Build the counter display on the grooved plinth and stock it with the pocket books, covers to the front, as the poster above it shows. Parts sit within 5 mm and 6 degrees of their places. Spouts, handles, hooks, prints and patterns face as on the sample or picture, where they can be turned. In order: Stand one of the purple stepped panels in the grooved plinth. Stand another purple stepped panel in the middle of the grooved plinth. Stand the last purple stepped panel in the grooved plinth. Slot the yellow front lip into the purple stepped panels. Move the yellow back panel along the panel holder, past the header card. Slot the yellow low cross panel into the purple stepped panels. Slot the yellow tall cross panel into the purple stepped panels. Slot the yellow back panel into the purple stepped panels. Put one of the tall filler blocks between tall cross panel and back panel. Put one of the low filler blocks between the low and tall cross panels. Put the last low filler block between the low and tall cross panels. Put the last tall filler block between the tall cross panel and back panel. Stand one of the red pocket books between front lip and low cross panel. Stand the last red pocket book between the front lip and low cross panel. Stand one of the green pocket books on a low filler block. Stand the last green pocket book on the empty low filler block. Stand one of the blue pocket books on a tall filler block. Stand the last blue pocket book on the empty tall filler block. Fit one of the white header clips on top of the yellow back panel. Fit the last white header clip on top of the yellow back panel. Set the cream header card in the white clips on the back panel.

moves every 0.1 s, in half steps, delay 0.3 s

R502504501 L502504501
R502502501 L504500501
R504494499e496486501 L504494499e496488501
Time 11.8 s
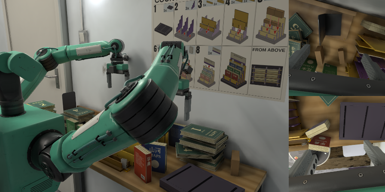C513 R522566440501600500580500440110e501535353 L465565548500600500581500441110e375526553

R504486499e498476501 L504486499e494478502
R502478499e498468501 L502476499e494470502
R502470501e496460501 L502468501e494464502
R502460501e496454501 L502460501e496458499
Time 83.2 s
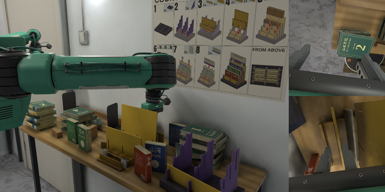C513 R507604506495600494436492424024e510525419 L340551600500600500573500431110e256516568

R499506498
hold
R499502498500500500476
hold
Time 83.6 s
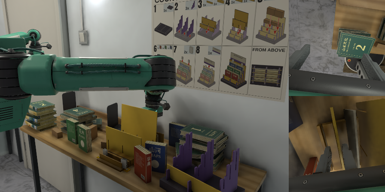C513 R506608506495600494436493424024e510526420 L340551600500600500573500431110e256517568

hold
hold
hold
hold
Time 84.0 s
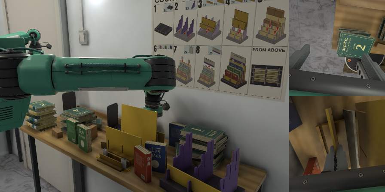C513 R506608506495600494436493423002e510526420 L340550600500600500573500431110e256517568

R502484501
R503468503
R504450505
R506430507
R504440505
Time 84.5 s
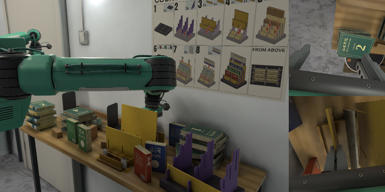C513 R506608506496600494436493423002e510526419 L341551600500600500573500431110e256517568

R502456501
R503446503e499468496
R503428503
R503412503
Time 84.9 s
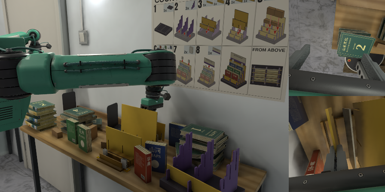C513 R507596507495600494436493424002e510522419 L340551600500600500573500431110e256516568

R504402505
R507398502e495454497
R507398496e494450500
R514400482
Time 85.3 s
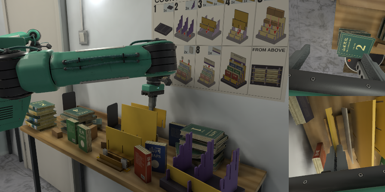C513 R508579508495600494436493424002e510515418 L340551600500600500573500431110e256516568

R521410463
R529432438502502499500
R534456420501504498500
R537480407501504498500e499500411
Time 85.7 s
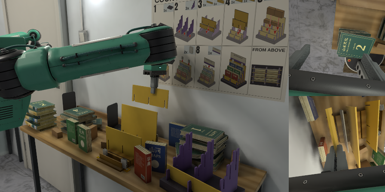C513 R510556506496600494436493424002e509505416 L340551600500600500573500431110e256516568

R538500403502504499500e496506408
R537514401502504499500
R535518401
R536520403499504498500
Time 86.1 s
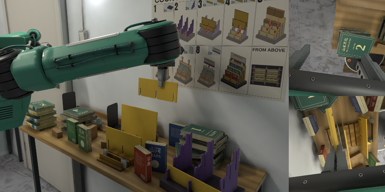C513 R518548487497600496434495425002e508503400 L340551600500600500573500431110e256516568

R536518403501504498500
R536518403501504498500
R537518401502504499500
R538518403501504498500e469518425
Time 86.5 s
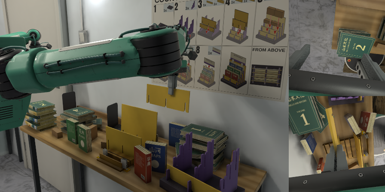C513 R527552466497600497431496427002e506508380 L340551600500600500573500431110e256516568

R536520403501504498500
R536520403501504498500
R536522403
R535534408499504498500
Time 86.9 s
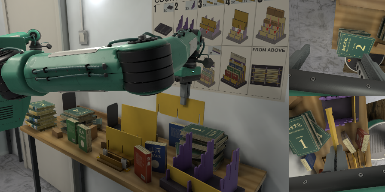C513 R535555444499600499429498429002e500514362 L340551600500600500573500431110e256516568

R531550415501504498500
R525568431
R517582448499502498500
R510582468
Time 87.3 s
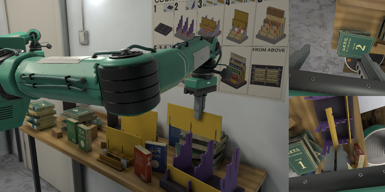C513 R544562424499600500427499431002e493520348 L340551600500600500573500431110e256516568

R502570485500502500500
R499540496
hold
hold
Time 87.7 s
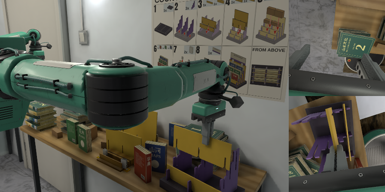C513 R547579414500600500427500432002e488523342 L340550600500600500573500431110e256516568

R499500498
R499504498
R498516499
R498528499501500498500
R499536498
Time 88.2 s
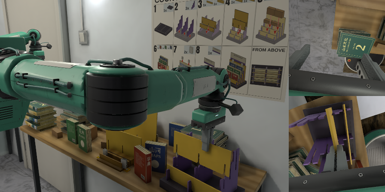C513 R547582414500600500426500433002e488524342 L340551600500600500573500431110e256516568

R499540498
R498536499
R498530499
R499526498
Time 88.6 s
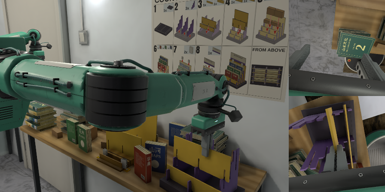C513 R547589414501600500426501432002e488524342 L340551600500600500573500431110e256516568

R499522496
R499514498
R499510498
hold
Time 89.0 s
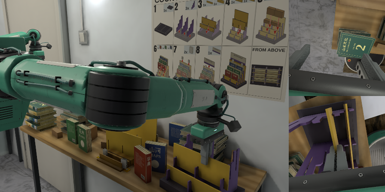C513 R547595414500600501426501432002e488524342 L340551600500600500573500431110e256516568

hold
hold
R501514498
R501524498
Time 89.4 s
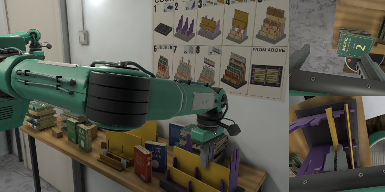C513 R547596414501600501426501432002e488525342 L340551600500600500573500431110e256516568

R501530496
R501530496
R501524496
R501516498
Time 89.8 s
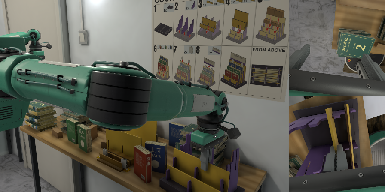C513 R547600414500600501426501432002e489525343 L340551600500600500573500431110e256516568

R501508496
hold
hold
R499502498
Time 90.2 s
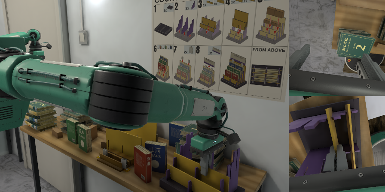C513 R547603414500600501426501432002e489525344 L340551600500600500573500431110e256516568

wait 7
R499502498500500500513
hold
hold
R498500501
hold
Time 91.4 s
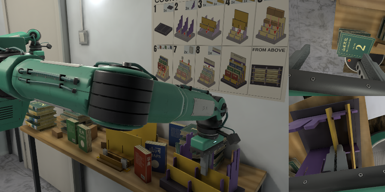C513 R548603414500600501426501432011e489525344 L340551600500600500573500431110e256516568

hold
hold
hold
hold
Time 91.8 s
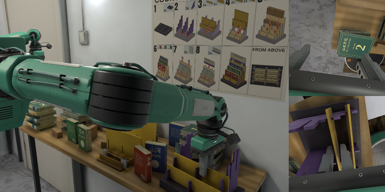C513 R547603414500600501426501432015e489525344 L340551600500600500573500431110e256516568

hold
R498502501
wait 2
R499498498
R499482498
R501466498
R499452498
R496442501500500500505
